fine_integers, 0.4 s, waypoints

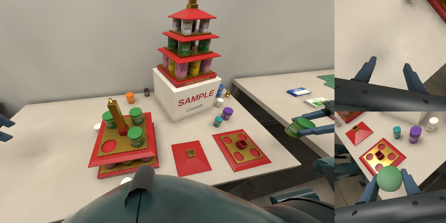R 270 -509 896, 33 58 -75, 87 -49 0, 47. L 412 457 907, 9 -15 -98, -86 -50 0, 61. Base. Head -10 44. Camera 110 -14 1199, 71 -12 -69, -17 -99 0
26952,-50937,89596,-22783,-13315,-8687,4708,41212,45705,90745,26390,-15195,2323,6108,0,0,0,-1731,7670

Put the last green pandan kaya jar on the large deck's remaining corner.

30759,-43574,103561,-22748,-13308,-8721,3507,41205,45695,90740,26386,-15193,2328,6108,-14,2,-1,-1723,7671
